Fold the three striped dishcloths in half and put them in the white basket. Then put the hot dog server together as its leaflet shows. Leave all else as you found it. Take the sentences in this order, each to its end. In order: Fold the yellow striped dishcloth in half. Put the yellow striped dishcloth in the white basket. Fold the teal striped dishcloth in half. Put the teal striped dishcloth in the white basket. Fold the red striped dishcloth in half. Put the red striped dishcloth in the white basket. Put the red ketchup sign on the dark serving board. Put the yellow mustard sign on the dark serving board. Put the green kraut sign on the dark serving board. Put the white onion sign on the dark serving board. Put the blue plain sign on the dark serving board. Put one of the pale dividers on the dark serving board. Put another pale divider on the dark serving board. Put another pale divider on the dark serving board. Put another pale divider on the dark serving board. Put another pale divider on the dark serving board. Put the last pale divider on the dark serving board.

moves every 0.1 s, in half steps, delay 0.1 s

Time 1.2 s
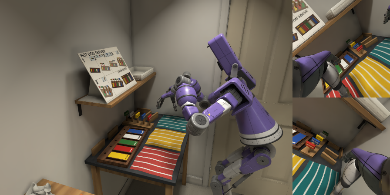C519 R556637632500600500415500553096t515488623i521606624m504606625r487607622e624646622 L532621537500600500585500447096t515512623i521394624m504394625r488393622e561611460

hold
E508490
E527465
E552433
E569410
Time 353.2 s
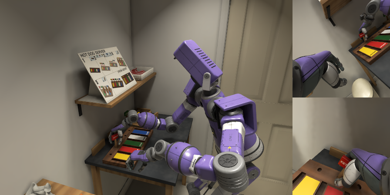C519 R442677526488595470406499533042t515518624i521575625m504575626r488575622e540658548 L482660441477597511588526460025t515473624i521433625m504433626r487433622e562604369

R500482507495506496500
R499482506495506496500
R500484507495508496500
R500482507494510495500
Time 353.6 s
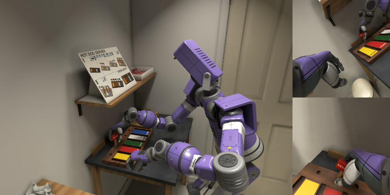C519 R442673527489594467407502537042t515518624i521575625m504575626r488575622e539657547 L482660441477597511588526460025t515473624i521433625m504433626r487433622e562604369

R498482507494508495500
R498484507494508495500e489492506
R498488507494510495500e492492509
R499488506495508496500e492492506
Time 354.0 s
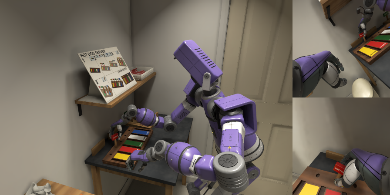C519 R442670529490593463410507543042t515518624i521575625m504575626r488575622e537656547 L482660441477597511588526460025t515473624i521433625m504433626r487433622e562604369

R498488504495506496500
R500494503495506496500
R500496503496504498500
hold
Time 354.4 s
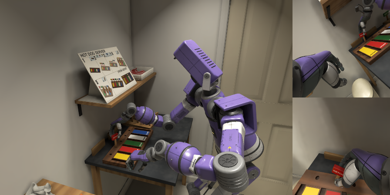C519 R442668529490591460413511547042t515518624i521575625m504575626r488575622e535654548 L482660441477597511588526460025t515473624i521433625m504433626r487433622e562604369

hold
hold
Rt500505500i500495500m500494500r500495500
hold
Rt500505500i500495500m500494500r500495500
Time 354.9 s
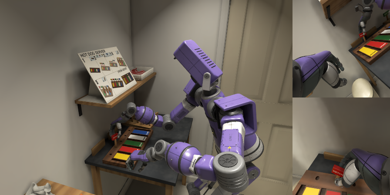C519 R442668530490591460413512548034t515522625i521571625m504570626r488571622e535654548 L482660441477597511588526460025t515473624i521433625m504433626r487433622e562604369

Rt500505500i500495500m500494500r500495500
Rt500504500i500495500m500494500r500495500
Rt500505500i500495500m500494500r500495500
Rt500505500i500495500m500494500r500495500
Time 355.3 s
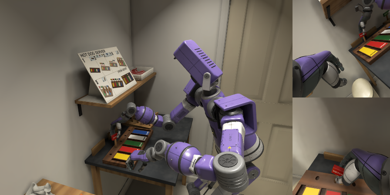C519 R442668530490591460413512548022t515527625i521565625m504563626r488565622e535654548 L482660441477597511588526460025t515473624i521433625m504433626r487433622e562604369

Rt500505500i500495500m500494500r500495500
Rt500505500i500494500m500494500r500495500
Rt500505500i500494500m500494500r500494500
Rt499500500i500494500m500499499r500494500
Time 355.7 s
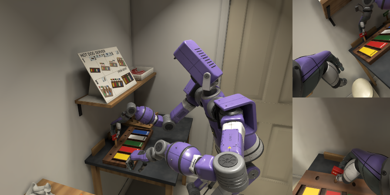C519 R442668530490591460413512548012t515531625i521559626m504558626r488560622e535654548 L482660441477597511588526460025t515473624i521433625m504433626r487433622e562604369

Rt500503500i500497500m500497499r500494500
Rt501515495i500494497m500495497r500494500
Rt502527490i499489495m500492497r500496498
Rt503534485i499483492m501491496r501495498
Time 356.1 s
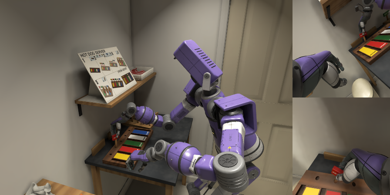C519 R442668530490591460413512548009t516533625i521557626m504556625r487553622e535654548 L482660441477597511588526460025t515473624i521433625m504433626r487433622e562604369

Ri499482492m501491496r501495498
Ri499481492m501490496r501496498
hold
hold
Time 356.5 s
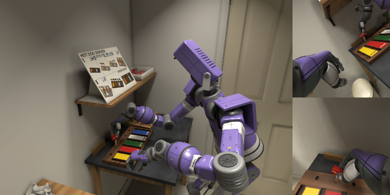C519 R442668530490591460413512548008t517533625i521557626m504555626r488553621e535654548 L482660441477597511588526460025t515473624i521433625m504433626r487433622e562604369

hold
R500500497500498500500
R500500497503496500500
R500500497503492500500
R499498496504490502500
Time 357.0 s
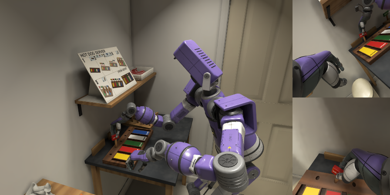C519 R442668529490592461412511546008t517533625i521557626m504555626r488553621e535654548 L482660441477597511588526460025t515473624i521433625m504433626r487433622e562604369

R499498496506488501500
R501498494506488501500t500531486r500498499
R501500494506488501500
R501500494506488501500
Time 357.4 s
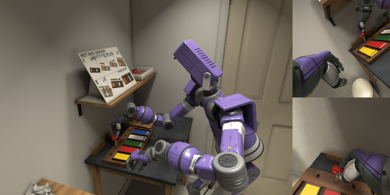C519 R442667528493593464408508539008t517533625i521557626m504555626r488553621e535654549 L482660441477597511588526460025t515473624i521433625m504433626r487433622e562604369

R500500493506488501500
R500498493506488501500
R501498494506486501500
R501500494504486502500
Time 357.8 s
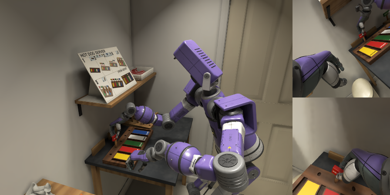C519 R442667527495594468405505530008t516533625i521557626m504555626r487553621e534653550 L482660441477597511588526460025t515473624i521433625m504433626r487433622e562604369

R499500496504488502500
R499500496504488499500
R501498494504490499500
R501498494503492500500
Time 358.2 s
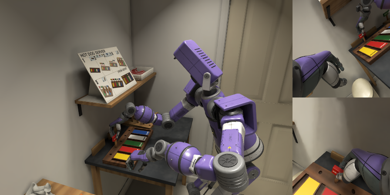C519 R442667526497596471402504521008t516533624i521557626m504555626r487553621e533652551 L482660441477597511588526460025t515473624i521433625m504433626r487433622e562604369

R500500497503494500500
R499500498503494500500
hold
hold
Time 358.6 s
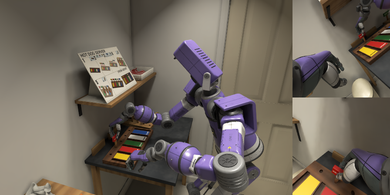C519 R442667526498596473401503517008t516533624i521557626m504555626r487553621e533652552 L482660441477597511588526460025t515473624i521433625m504433626r487433622e562604369

Rt499531486i499481491
hold
hold
R502500499
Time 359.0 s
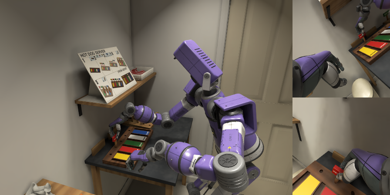C519 R442667526498596473401503517008t515534624i517557625m504555626r487553621e533652552 L482660441477597511588526460025t515473624i521433625m504433626r487433622e562604369

R502502499
hold
R501504502i503480491
hold
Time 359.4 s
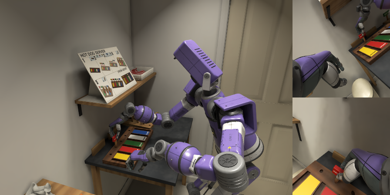C519 R442667526498596473401503517008t515534624i517557625m504555626r487553621e533652552 L482660441477597511588526460025t515473624i521433625m504433626r487433622e562604369

hold
Rt500531486i500482492
hold
Rt499524491i498486495m500493497r500498499
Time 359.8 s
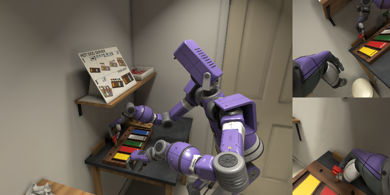C519 R442667526498596473401503517008t515533624i522557625m504555626r487554621e533652552 L482660441477597511588526460025t515473624i521433625m504433626r487433622e562604369

Rt500509498i497495498m500498499r500499500
Rt501500500i499501500m500501500r500500499
Rt501499500i499502500r500501500
Ri499502500m500502500r500502500
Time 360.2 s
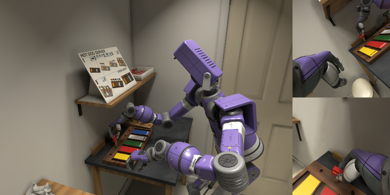C519 R442667526498596473401503517011t515531625i522557625m504556626r487554622e533652552 L482660441477597511588526460025t515473624i521433625m504433626r487433622e562604369

Rt500499500i499502500m500502500r500503500
Rt500496499i500505499m500507499r500507500
Rt500492499i500509500m500511499r500512500
Rt500495499
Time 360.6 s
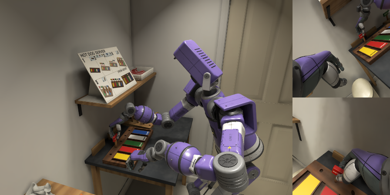C519 R442668526498596473401503517019t515528624i521562625m504562626r487560621e533652552 L482660441477597511588526460025t515473624i521433625m504433626r487433622e562604369

Rt500498500m500505500r500506500
Rm500501500
hold
hold
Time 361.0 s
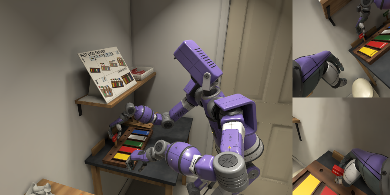C519 R442668526498596473401503517029t515525624i521568625m504569625r487568621e533652552 L482660441477597511588526460025t515473624i521433625m504433626r487433622e562604369

hold
hold
hold
hold
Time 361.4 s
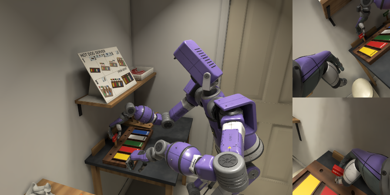C519 R442668526498596473401503517029t515525624i521568625m504569625r487568621e533652552 L482660441477597511588526460025t515473624i521433625m504433626r487433622e562604369

hold
hold
hold
hold
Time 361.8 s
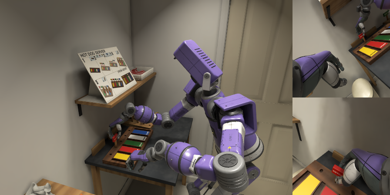C519 R442668526498596473401503517029t515525624i521568625m504569625r487568621e533652552 L482660441477597511588526460025t515473624i521433625m504433626r487433622e562604369

hold
hold
hold
hold
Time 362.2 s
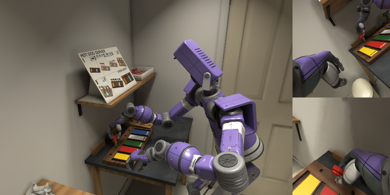C519 R442668526498596473401503517029t515525624i521568625m504569625r487568621e533652552 L482660441477597511588526460025t515473624i521433625m504433626r487433622e562604369

hold
hold
hold
hold
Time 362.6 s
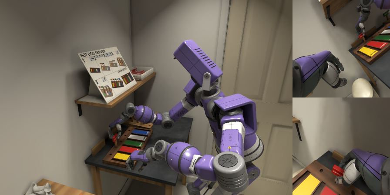C519 R442668526498596473401503517029t515525624i521568625m504569625r487568621e533652552 L482660441477597511588526460025t515473624i521433625m504433626r487433622e562604369

hold
hold
hold
hold
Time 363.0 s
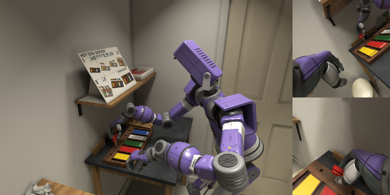C519 R442668526498596473401503517029t515525624i521568625m504569625r487568621e533652552 L482660441477597511588526460025t515473624i521433625m504433626r487433622e562604369

hold
R500484500
R501470502498502501500
R504464509
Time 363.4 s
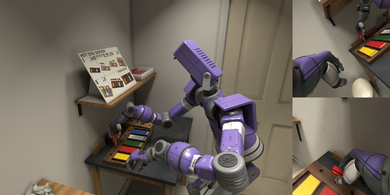C519 R442665526498596472401503517029t515525624i521568625m504569625r487568621e533652552 L482660441477597511588526460025t515473624i521433625m504433626r487433622e562604369

R509468523498502501500
R518476544497508502500
R528490561494512502500
R535496574492516503500
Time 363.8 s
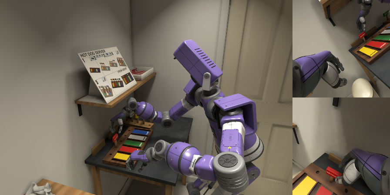C519 R445660533495595471402501521029t515525624i521568625m504569625r487568621e534651555 L482660441477597511588526460025t515473624i521433625m504433626r487433622e562604369

R535498581494518505500
R534500579495514504500
R534500577498510501500
R532500573500506500500
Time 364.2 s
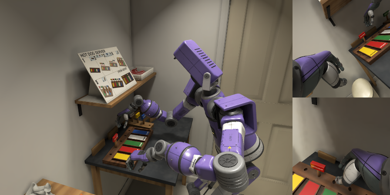C519 R453659551488594467405500533029t515525624i521568625m504569625r487568621e545655565 L482660441477597511588526460025t515473624i521433625m504433626r487433622e562604369

R531500572500506500500
R530502570500506500500
R528502571
R528502571500504500500
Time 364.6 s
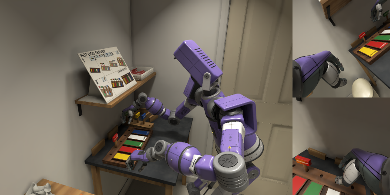C519 R460659567487594468407499536029t515525624i521568625m504569625r487568621e552655572 L482660441477597511588526460025t515473624i521433625m504433626r487433622e562604369

R529500573
R530500570502504499500
R529502573
R528502571499504498500
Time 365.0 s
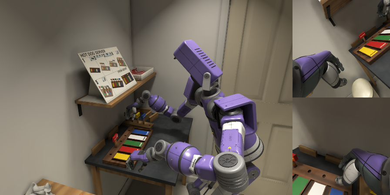C519 R466659583486594468408499539029t515525624i521568625m504569625r487568621e558654579 L482660441477597511588526460025t515473624i521433625m504433626r487433622e562604369

R528502569
R530502570500504500500
R530502570
R530504570
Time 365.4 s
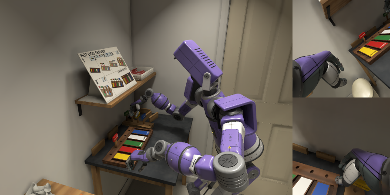C519 R472660598486594468409500541029t515525624i521568625m504569625r487568621e563652584 L482660441477597511588526460025t515473624i521433625m504433626r487433622e562604369

R527506567502502499500
R524508562502504499500
R520508550
R515506536500502500500
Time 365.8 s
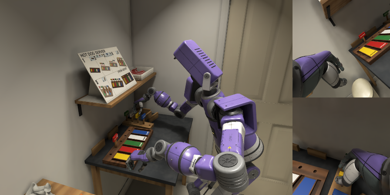C519 R478661612485594469409500542029t515525624i521568625m504569625r487568621e567650588 L482660441477597511588526460025t515473624i521433625m504433626r487433622e562604369

R511504524
R505502514
hold
R500500500
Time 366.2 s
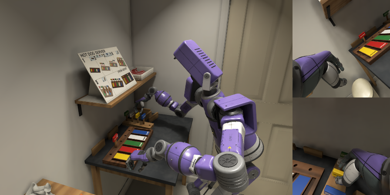C519 R479662615485594469410500543029t515525624i521568625m504569625r487568621e567649589 L482660441477597511588526460025t515473624i521433625m504433626r487433622e562604369

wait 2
R500506500
R498510501
R498516501
R497518500
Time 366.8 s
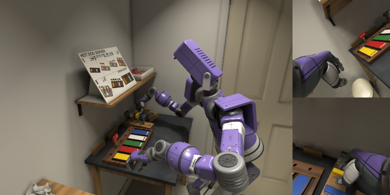C519 R479663615485594469410500543029t515525624i521568625m504569625r487568621e568650588 L482660441477597511588526460025t515473624i521433625m504433626r487433622e562604369

R497520500
R498520501
R500516500
R500512500
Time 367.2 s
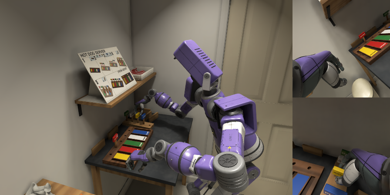C519 R479667615485594469410500543029t515525624i521568625m504569625r487568621e568651587 L482660441477597511588526460025t515473624i521433625m504433626r487433622e562604369

hold
hold
hold
Rt500505500i500495500m500495500r500495500
hold
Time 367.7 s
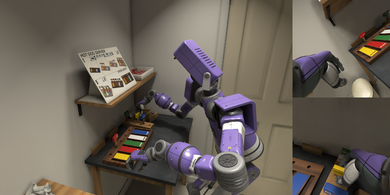C519 R479669615485594469410500543029t515525624i521568625m504568625r487568621e568651587 L482660441477597511588526460025t515473624i521433625m504433626r487433622e562604369

Ri500494500m500495500r500495500
Rt499504500i500494500m500495500r500495500
Ri500494500m500495500r500495500
Rt500504500i500494500m500495500r500495500
